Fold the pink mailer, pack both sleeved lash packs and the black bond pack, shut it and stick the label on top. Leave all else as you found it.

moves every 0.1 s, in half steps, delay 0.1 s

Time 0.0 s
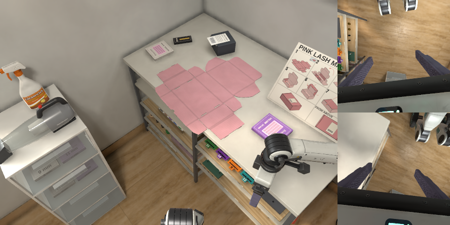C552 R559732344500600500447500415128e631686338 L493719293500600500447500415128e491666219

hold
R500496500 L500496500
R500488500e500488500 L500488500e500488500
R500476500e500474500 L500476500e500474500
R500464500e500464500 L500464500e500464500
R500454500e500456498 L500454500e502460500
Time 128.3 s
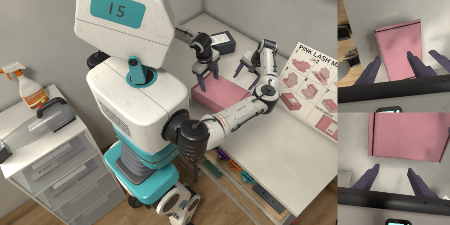C552 R571753490478595521431469565085e566685403 L527738478518598510573480565078e458670515

R500464502 L453488585516514474500e377500540
R500464500 L453490585518514474500e368504530
R500466496 L457490587518514472460e362506516
R498466490502502500500 L467494591516514474460
R498468486504502500500 L479496596516514474460
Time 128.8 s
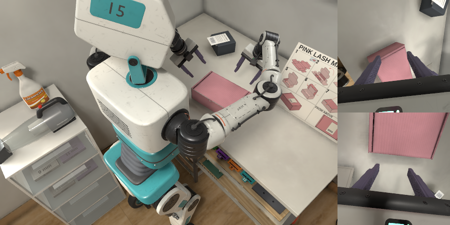C552 R571743490478595521431469565085e567680403 L515735502545587520572451550078e423671525

R498476480506502500500 L496504600516512476500
R496484474508502500460e527496450 L508510602514512476460
R498492468508504500460e529496440 L516514602514512476480
R497498466508504500460 L520514600514510478500
R493502466508502502500 L520514600514510478500
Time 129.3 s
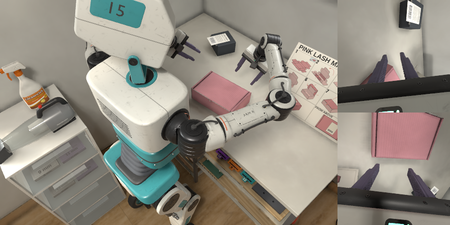C552 R570738483480594529432466565079e574678391 L516737530566571524563430533038e399676522

R493500466510502500460 L522512600514510478500
R495502466510504500460 L520516600512510478500
R496500468508504500460 L519514594512510480500
R498500478506502500460 L515510568508506484500
R500502488504500500460 L511504540506504490500
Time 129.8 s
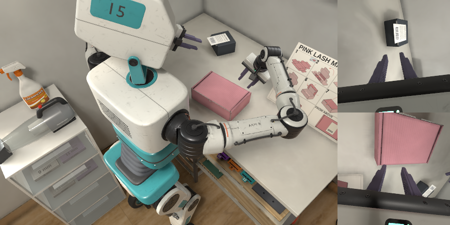C552 R568738474482591538434460564039e579681375 L521741556581554524551416519035e398679521

R500502492502500502472 L506504528504504494500
R498500492 L506502530504502494500e518488504
R498500492502502500500 L508500532504500494500
R498500492 L504506530502502494500e492568490
R500500490502500500500 L507502536504506492500e492588488
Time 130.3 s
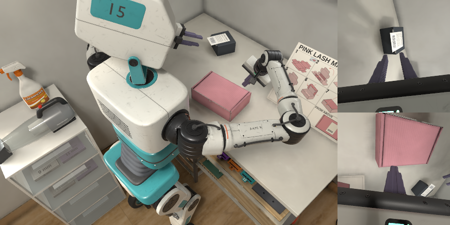C552 R568738472482590540435459563000e579682370 L524742563585548525545412514035e403677523

R498502490502500500500 L499510548506508490500e496592484
R498502492 L503504538e504566488
R500500496 Le502526494
L504494500502500498500
L500498500
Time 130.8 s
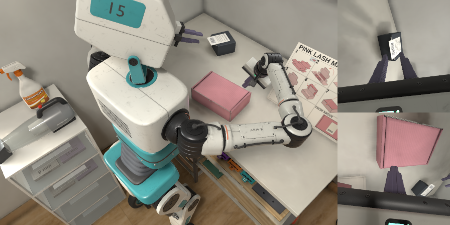C552 R568738470482589541435458563000e580682367 L524743570588543522541410511035e402693520

hold
hold
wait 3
R500500498
hold
hold
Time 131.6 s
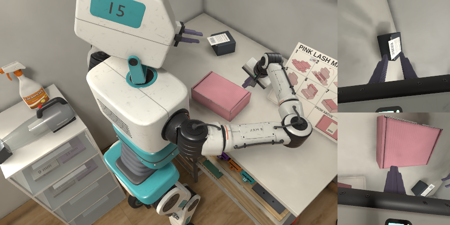C552 R568738470482589541435458563000e580682367 L524743571588542522541409511035e402693520

hold
L514514504
L530528510
L544534511500502500500
L548532513
L546522513e556520499
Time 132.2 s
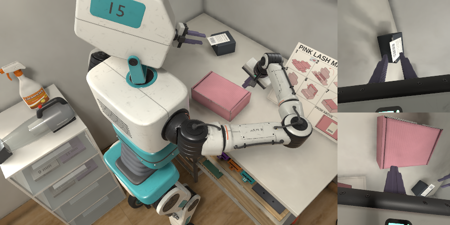C552 R568738470482589541435458563000e580682367 L530747572588542522541409510035e409699520

L542510511e550506501
L532502510
L522502506
L512502504
hold
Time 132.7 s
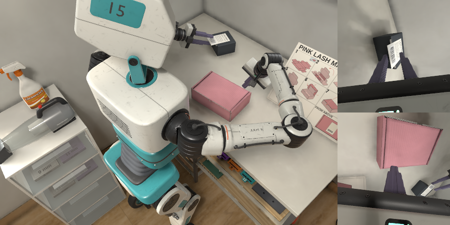C552 R568738470482589541435458563000e580682367 L540751575588542522541409510035e421702519

hold
L498498500500500500465
hold
L500500500
hold
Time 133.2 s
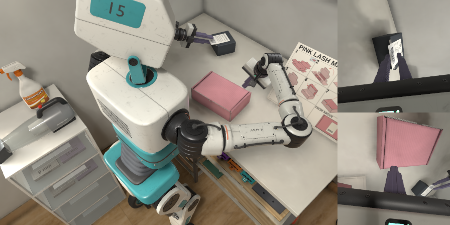C552 R568738470482589541435458563000e580682367 L541751575588542522541409510010e422702519

hold
hold
L500502500
L498492500500500504500
L500478500498500506500
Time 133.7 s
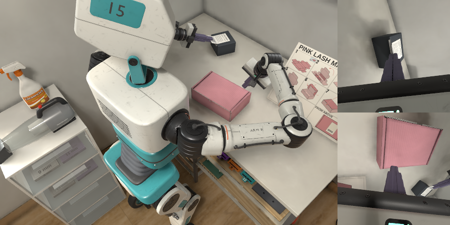C552 R568738470482589541435458563000e580682367 L541750575588542522541409510000e422702519

L500458500498500508500
L498444500498500510500
L498434500498500510500
L500436500496502512500e504432514
L500444500496500512500
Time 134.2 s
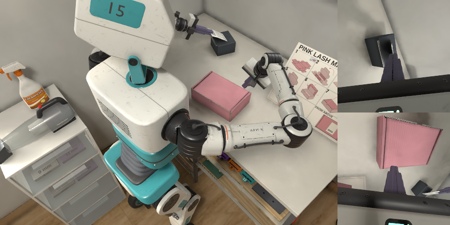C552 R568738470482589541435458563000e580682367 L541737575584550521548413512000e421689523

L500454496498500508500
L502474474498498508500
L501492452496494510500
L503498432496490512500
L501500422496488512500e500450500
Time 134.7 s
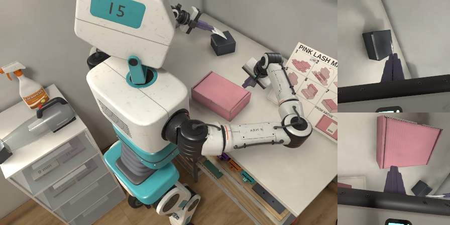C552 R568738470482589541435458563000e580682367 L541729568578558522556419516000e420675525

L501500414496486512500e496472498
L501500408496484510500
L503498406496484508500
L505496406498486502500
L503500404500486500500
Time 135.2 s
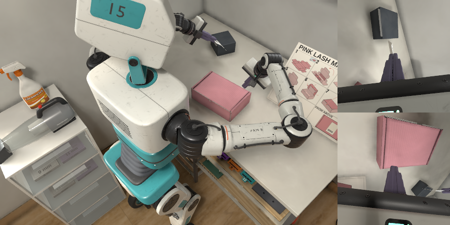C552 R568738470482589541435458563000e580682367 L541728543569565531560424525000e421667524

L503500404502484496500
R500500500 L503500404502484494500
L503502404504486494500
L501504404506486492500
L501506404506486492500
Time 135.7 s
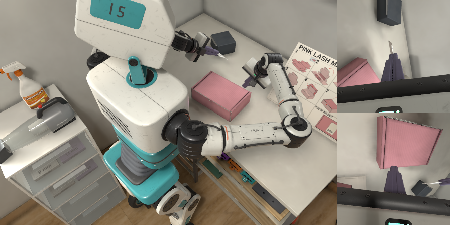C552 R568738470482589541435458563000e580682367 L541729516567561542553421531000e430671524

Re500500498 L503506406506484490500e588522479
L503508406508484490500
L501510406508486490500e605530454
L499512406508486490500e607524444
L499510410508486490500
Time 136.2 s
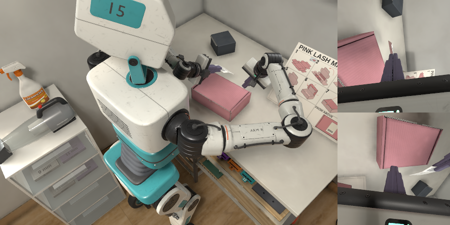C552 R568738470482589541435458563000e580682367 L541730490566551555540414532000e455679516

L501508418508486492500
L501506430506488492500
L499506444506492494500
L499504464504494496500
L500502486
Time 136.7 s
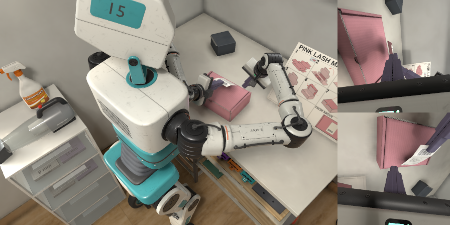C552 R568738470482589541435458563000e580682367 L541732470563542565530409530000e476688498

L500500498
hold
hold
R488502510 L500514500
R472508526 L500534500
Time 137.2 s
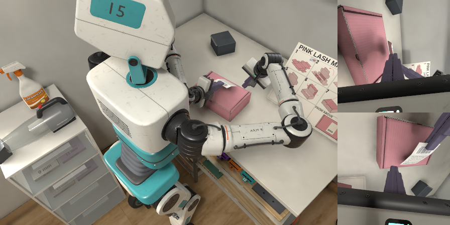C552 R567738470482589541435458563000e580682367 L541733469563542565529409530000e478689496

R457514543 L496544498
R447520551e491502548 L490538490
R451526549 L488536486
R459528541 L490536488e504516488
R472532526 L494534494
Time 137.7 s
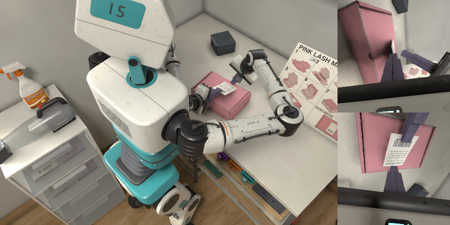C552 R555743482482590541435458563000e578683378 L539743467563542565529409530000e478695494

R486534514502502500500 L496532496
R494534504 L498524496
R496528500 L500510498498502502514
R500518500 L500500500500500500500
R500514500 L500498500500500500500
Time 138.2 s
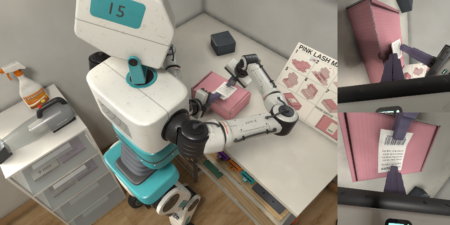C552 R552750484482589542435457563000e576687382 L538749467563542565529409531000e478698493

hold
hold
L490496490
L478488472e542442471
L474482470498500502486e563396451
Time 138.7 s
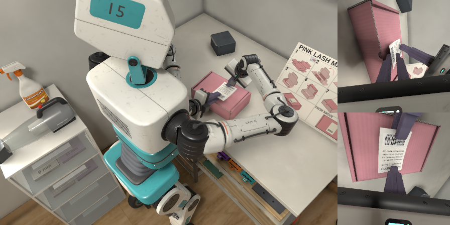C552 R552751484482589542435457563000e576688382 L536748465563543565530410531014e478698492

L502480508492498510500e526402494
L537486545484498516500e481430544
L557502565486498512500e469460550
L563524565494500504500e475488536
L545534543e486506518
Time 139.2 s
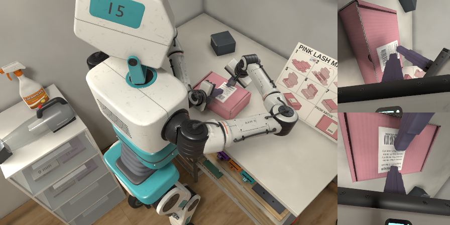C552 R552751484482589542435457563000e576688382 L543746472559553562536415538000e482678493

L516534518e496514504
L488522486500502500500e504514494
L467516464e508516488
L453516451e512518482
L451516449
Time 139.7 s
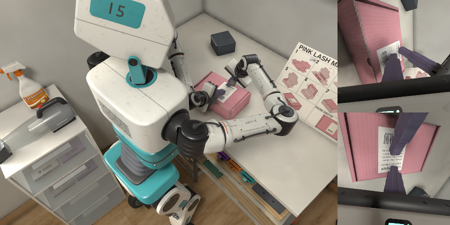C552 R552751484482589542435457563000e576688382 L543750472560550562535414536000e482680494

L465516463
R504514502500500498500 L482514478
hold
hold
R506490500 L490488494494502506500
